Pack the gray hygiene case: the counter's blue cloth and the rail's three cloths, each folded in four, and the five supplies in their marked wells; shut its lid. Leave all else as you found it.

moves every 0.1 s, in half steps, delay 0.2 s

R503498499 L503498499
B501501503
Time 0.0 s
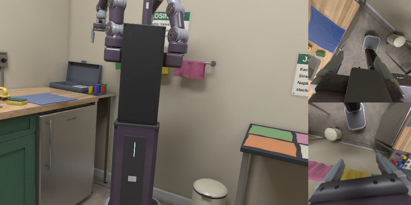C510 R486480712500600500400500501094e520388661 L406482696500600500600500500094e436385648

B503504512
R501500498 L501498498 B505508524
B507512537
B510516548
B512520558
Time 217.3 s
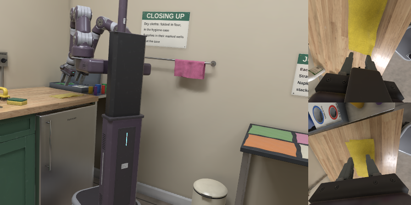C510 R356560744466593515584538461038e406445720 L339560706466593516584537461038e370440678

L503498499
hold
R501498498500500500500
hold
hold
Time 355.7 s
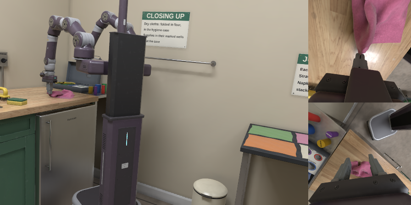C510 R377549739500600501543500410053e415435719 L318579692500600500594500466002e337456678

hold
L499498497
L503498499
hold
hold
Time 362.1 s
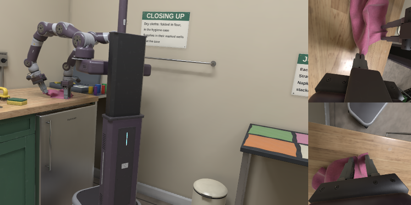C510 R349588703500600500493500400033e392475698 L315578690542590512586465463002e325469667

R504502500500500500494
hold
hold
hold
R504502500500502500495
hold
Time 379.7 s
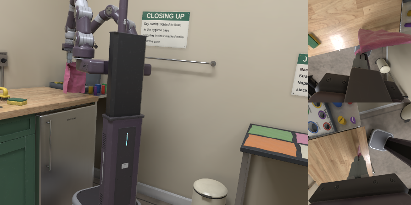C510 R371524741500600500589500455002e422425715 L353521697500600500570500571002e378411660

L507498499500462500500
L508498497499462502500
L508498497499460502500
L507498499500462500500
L507498499500468500500
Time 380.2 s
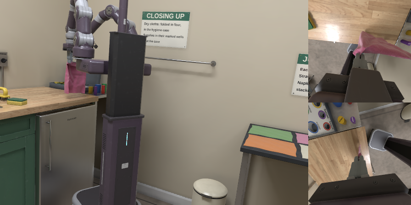C510 R371524740500600500589500455002e422425715 L354521697500600500541500591002e379410660

L505498498500478500500
L504498497500488500500
hold
hold
hold
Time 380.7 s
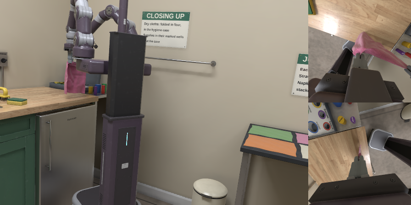C510 R371524740500600500589500455002e422425715 L355521697500600500525500597002e379410660

hold
hold
hold
hold
hold
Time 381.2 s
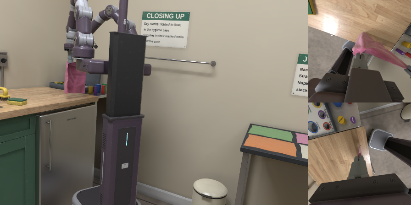C510 R371524740500600500589500455002e422425716 L355521697500600500525500597002e379410660

hold
R504504502 L504502500499492497500
R503508504 L507508504500486496500
R501512507 L508514506499478493500
R497516510 L510518507498470490500
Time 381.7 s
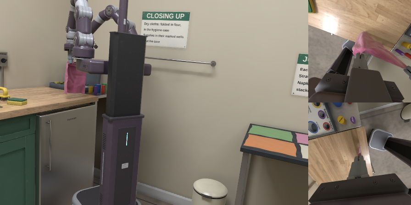C510 R371525741500600500589500455002e421426716 L355522697502600500521500598002e379411661

R494518511 L510518507499466488500
R491518509 L509518505499466488500
R486514509 L507516504499468488500
R484514510502498501500 L503514504499472488500
R475512514503498504500 L487512507501478489500
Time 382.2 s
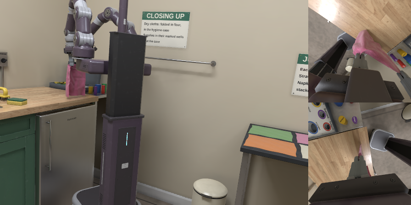C510 R369529743500600499589500455002e418430718 L357527699512599501494500600002e374414665

R467510516503500504500 L471512512501484489500
R459510519503500504500 L457512518501486489500
R455510522504500505500 L450512522501488489500
R455514522504500509500 L451514520502490492500
R458514521507500513500 L455516517
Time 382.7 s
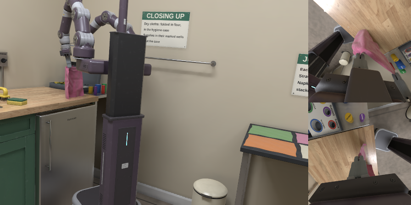C510 R359533748498600501590502456002e412437721 L349530703522597504479500598002e365420669

R460516520508500515500 L459520517
R461518518508500515500 L462520516
R463522519507500517500 L462522516
R462522521509500518500 L460524515
R463524519510500516500 L462526516
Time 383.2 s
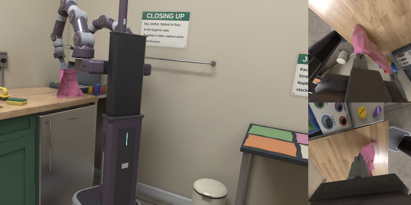C510 R348538753486599506589515456002e409443722 L338536708524597506477500597002e356427673

R463526519508500515500 L462526516499502502500
R464526517508500515500 L463528515498504504500
R464528517507500517500 L463530515500504504500
R466530518509500518500 L465532516500504504500
R468530517510500516500 L466532514500506504500
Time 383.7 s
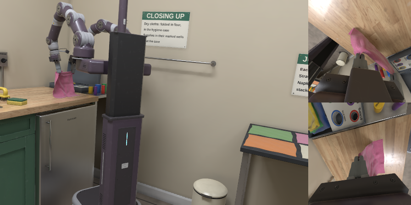C510 R338545757473596512586529457002e405451724 L328543713523597505479500598002e349436678

R469532516508500515500 L468534513499508506500
R470536514506500514500 L470536514499508506500
R472542515507502513500 L472542515498510508500
R473546513505502512500 L473546513499512511500
R479540510504500509500 L479542510501514512500
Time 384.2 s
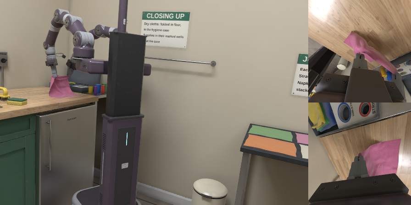C510 R329555761462591517581541459002e402462726 L319553717520598502487500599002e344447682

R490528506 L491532504501514512500
R511516497500500500500 L512518495501518512500
R532508487497500494500 L530508486499520511500
R541502483496500491500 L537500481499518511500
R537498485497500492500 L536498483500514509500
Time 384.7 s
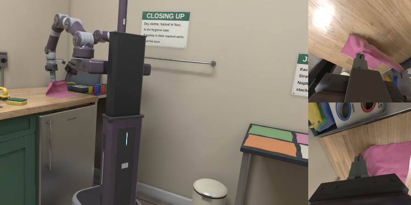C510 R329563762461590518581543459002e401467726 L318561717511599500501500600002e345450685

R523500491498500495500 L523498490500508504500
R509500496
hold
hold
hold
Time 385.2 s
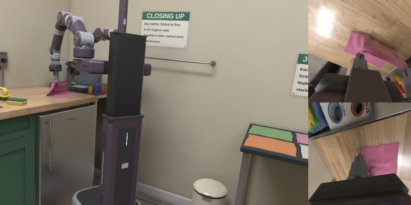C510 R333563760465592516582539459002e401465726 L323561715507600499508500600002e348447685

hold
hold
hold
hold
R508500497499500497500 L507500495499506502500
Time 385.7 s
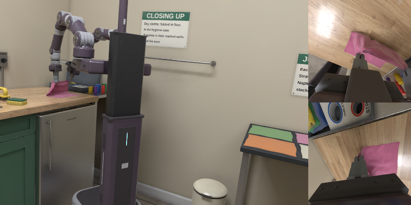C510 R333563760465592516582539459002e401464726 L323561715507600499508500600002e348447685

R515502492498500495500 L513504489501512503500
R524506488496498491500 L517510484502518505500
R529508483495498488500 L519514481503522508500
R531512484496498487500 L520516479503526508500
R529516483494498486500 L519518481501526507500
R528520485494498486500 L518522482500526504500
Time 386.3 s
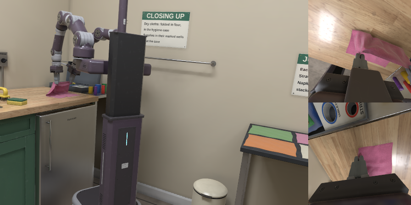C510 R338565757471595513585532459002e401464725 L326564712503600500522500598002e349446685

R525522486494498486500 L518524482499526502500
R524526488496498487500 L515526483500526500500
R524526488496498487500 L515526485500524500500
R522528489495500488500 L513528484500524500500
R518528491495500488500 L511528488500524500500
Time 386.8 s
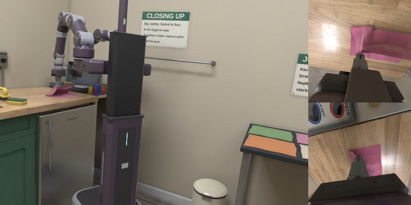C510 R344571753483598508589519459002e400468725 L330570707500600500544500590002e349450686

R515530492495500488500 L510530489500524500500
R513528493497500489500 L509528491500522500500
R512524495497500492500 L506524492499518502500
R509518496497500494500 L505516494499512502500
R507508499 L505508496
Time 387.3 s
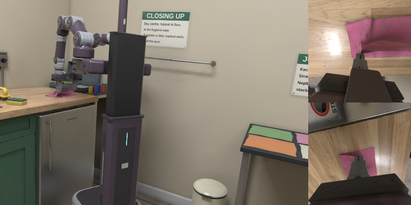C510 R347579751493600504591507458002e399477726 L332578705500600500562500579002e348456688

L504502497500502500500
L503498499
R503498499
hold
hold
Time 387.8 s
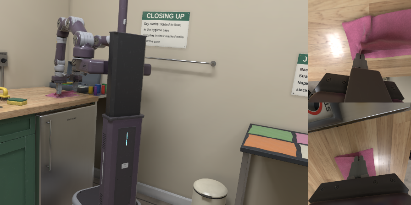C510 R348581751495600502591505458002e399478726 L332580704500600499565500576002e347457688

hold
R502498501 L500498500
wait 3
R505502498 L504502497502504501500
R508506497 L505506496502508501500
R510510498499500497500 L507510495500514500500
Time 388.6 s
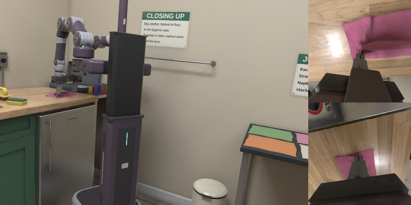C510 R348581751495600502591505458002e399479726 L332580704500600500565500576002e347457688

R510514498498500495500 L508512493500518500500
R511516497498500495500 L508514493500518500500
R511516497497500496500 L506514492500518500500
R511512497 L505510494500516500500
R510508498499500497500 L505508496499512502500
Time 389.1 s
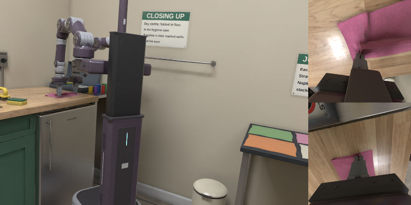C510 R349585751498600501591502458002e398483726 L333584703500600500575500566002e347460688

hold
hold
L503498499500500500500
hold
hold
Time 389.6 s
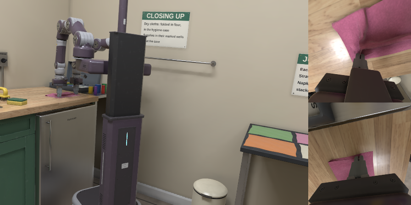C510 R350587750500600500591500458002e398484726 L333586702500600500579500561002e347461689

R505498498500500500510 L503496499500502500510
R511498497500500500514 L504496497500504500512
R512498495
R512498495500500500508 L503498499500502500507
R511498497 L503498499500504500500
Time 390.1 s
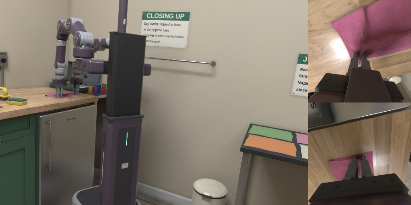C510 R351587750500600500591500458016e399483726 L334585702500600500580500559014e347461688

R511498497500500500508 L501498498500504500507
R511498497 L502498496500504500500
R512498495500500500508 L503498499500504500508
R512498495 L503498499500504500500
R511498497 L503498499
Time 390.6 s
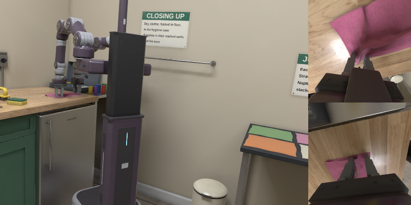C510 R353587749500600500591500458040e399481726 L334585702500600500582500557036e346461688

R508498497 L504498497500502500500
hold
hold
hold
R503488499 L502490501
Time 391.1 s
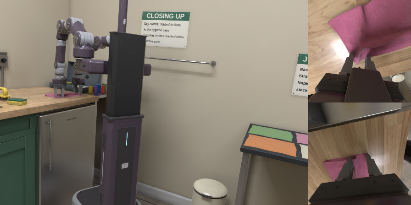C510 R355587748500600500591500458040e399480726 L334585702501600500583500555036e346461688

R503476499500500500504 L503478499499500502503
R503462499 L503466499
R504454497 L503460499500500500505
R505450498501500503500 L502458501500504500500
R509452500503500504503 L504458502500508500504
R512452504503500504500 L503458508500512500500
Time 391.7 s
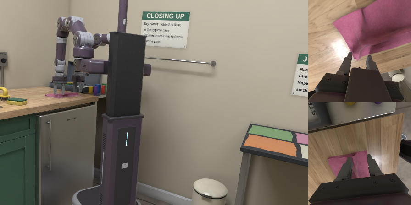C510 R355579748500600500591500458044e400471726 L334579702500600500583500555044e348454687

R516452504502500505500 L502460510500512500504
R522454505502500505500 L502462513500510500500
R525456504503500504503 L502462514500510500500
R525464504501500503500 L502470513500510500500
R519472503501500503500 L502478510
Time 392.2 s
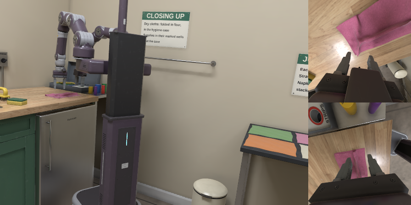C510 R358567749495600502591506458050e404457725 L334568704500600500588500547052e351445685

R512486502 L502488505500502500500
L502494501500502500503
hold
R501498498 L501500498500500500500
L503498499
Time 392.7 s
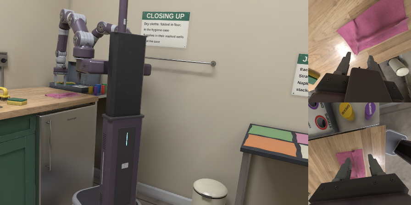C510 R361563750494600503591507458050e406453726 L334565706500600500590500543055e353444685

hold
hold
hold
R495504497500500500497 L501498498500496500500
R486510493498500499500 L497498496500494500504
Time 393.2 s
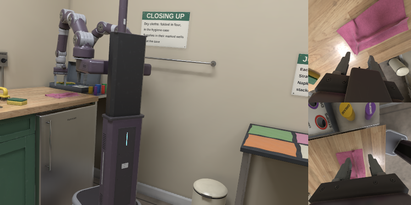C510 R361563750494600503591507458050e406453725 L334565706500600500590500543055e353444685

R478518486499500497495 L497496494500490500500
R475524483499500497490 L495496493500486500506
R472526481497500496500 L493494492500486500500
R472528481497500496496 L493494492500486500503
R472528481499500497500 L491494491500484500500
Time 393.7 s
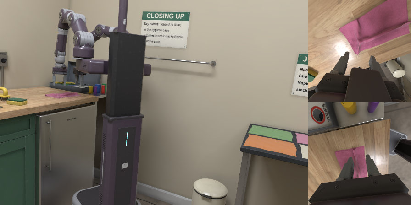C510 R355568747497600502591504458037e402461724 L332564705500600500586500551063e352443683

R473528479499500497497 L492494489500484500503
R474530477 L490492488499484502500
R472530476 L489492487499482502503
R476532481500500500500 L488492489500482500500
R484532487498500499500 L488494489500484500500
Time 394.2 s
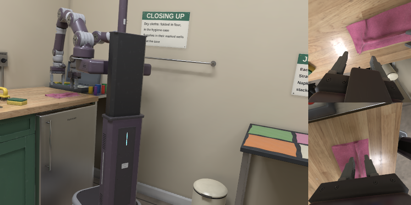C510 R347576741499600501591501458030e397474720 L329563702500600500577500564072e350442681

R495530493 L491496491500486500500
R499522497499500502497 L496496495500490500500
R503512499
L503498499
hold
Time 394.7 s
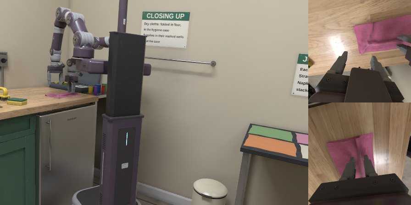C510 R344583740500600500591500458027e396482720 L326562700500600500570500571072e348442679

hold
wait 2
R504502500
R504504500
R503508499
R503510499
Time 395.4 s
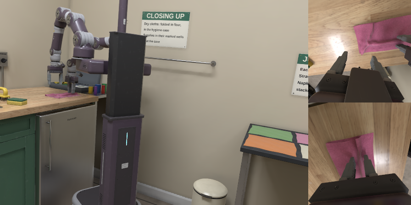C510 R345584740500600500591500458027e396483720 L326562700500600500570500571072e348442680

R503512499
R503512499
R503508499
R503504499
hold
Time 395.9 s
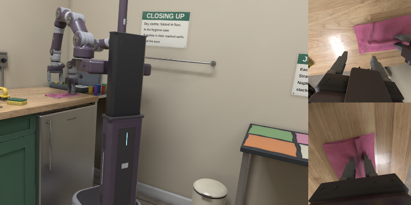C510 R344587740500600500591500458027e396486720 L326562700500600500570500571072e348442680

hold
hold
R504500500
R504502500
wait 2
R504500500500500500505
R505500498500500500508
R508500497
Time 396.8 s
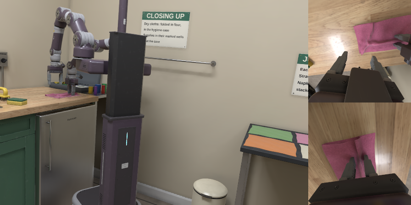C510 R344587740500600500591500458032e396487720 L326562700500600500570500571072e348442680

R509500496500498500504
R509500496
R509500496500500500504
R508500497
R508500497500500500504
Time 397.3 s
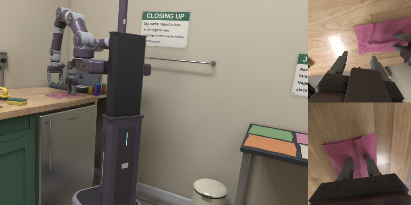C510 R345587739500600500591500459043e396485719 L326562700500600500570500571072e348442680

R508500497
R510500498500500500504
R510500498
R508500497
hold
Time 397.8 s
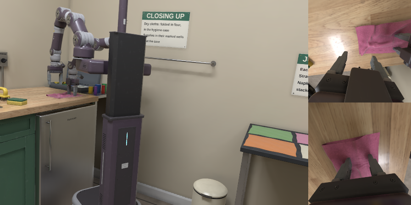C510 R347587739500600500591500459050e396484719 L326562700500600500570500571072e348442680

hold
hold
R505490498
R505478498
R503462499
R503452499
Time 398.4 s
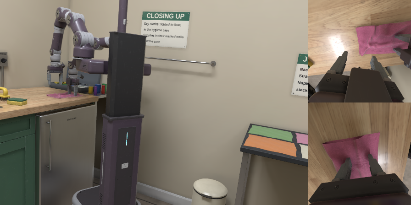C510 R347586738500600500591500459050e396481719 L326562700500600500570500571072e348442680

R505448503502500501500
R511452506503500504500
R520454510502500505500
R528456515502500505500
R535458520503500504500
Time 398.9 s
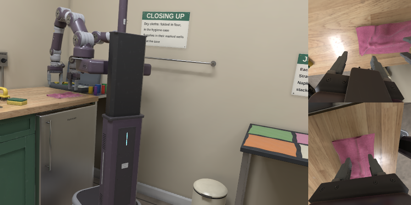C510 R349574740497600501591503459050e398468720 L326562700500600500570500571072e348442680

R538462522503500504500
R535470518501500503500
R528478515501500503500
R516488508
hold
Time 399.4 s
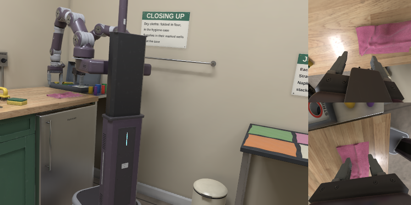C510 R357565744493600503591507459050e403456722 L326562700500600500570500571072e348442679

R503498499
hold
R505496498
R521488499502502501500 L504498502500498500500
R538476500501504503500 L505498507500496500503
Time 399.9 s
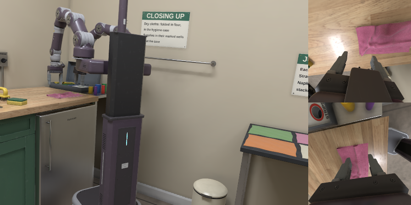C510 R357565745494600503591507459050e404456722 L326562700500600500570500571072e348442679

R562460498502506505500 L506498510499496502500
R580448499501508507500 L508500515499494502500
R590444497503508508500 L509500518500494500503
R591444498503508508500 L509502518502494501505
R590446497502508505500 L509502518502494501500
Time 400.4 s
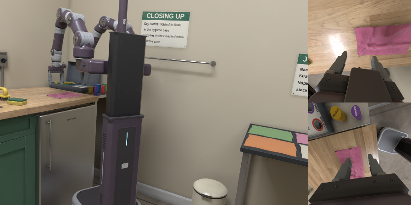C510 R373555744488599505588513454050e414440722 L327563704500600499567500574078e349443682

R591446498500508504500 L509504518500492500500
R591448498499508502500 L510504521500492500500
R593448499499510497500e563442492 L510504523500494500500e505506507
R593448499497510494500 L511504526500494500500
R594448497497510494500 L512506529502494501504
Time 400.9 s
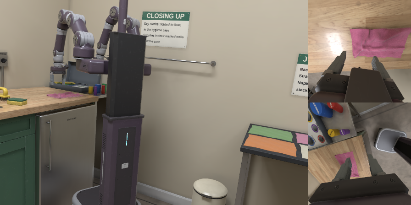C510 R396541744485599507583517448050e432423719 L329564709500600500562500578080e351445685

R594448497496512495500 L512508529502494501500
R596448498496512495500 L512508529500492500500
R595450500497510494500 L512508529500492500500
R596452498497510494500 L512510529502494501500
R596454498497512494500 L512510524502494501500
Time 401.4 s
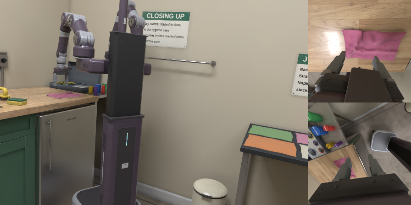C510 R420528744488599505578513439050e452411713 L332566717500600499557500582084e353449689

R598456499497512494500 L511510522500494500503
R598458497497510494500 L510510521500494500500
R599458495497508492503 L508510520
R600460494497508492500 L509512518502496501500
R600460494497510492500 L508512520502496501500
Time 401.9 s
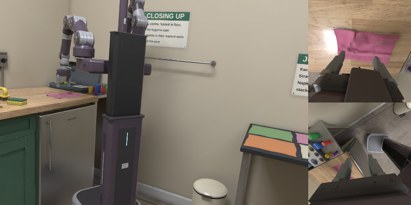C510 R445516743492600503573508432054e467406700 L334570723500600499553501585087e355453693

R602462494496510491500 L507514517500494500500
R601464496496508491500 L506514514
R601464501497508492500 L506518510500496500500
R600464502497510492500 L504520509502496501500
R602466508497510494500e495500497 L503526504e494518512
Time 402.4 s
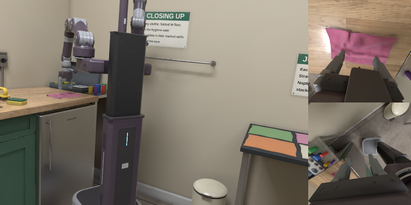C510 R470507742497600501567503426053e470404688 L336574728500600499549501587087e356458697

R597470512498508495500 L500528500
R580476515497508496500 L502528496
R561482513499506497500 L501524498500498500500
R535490507 L502514496
R515494501
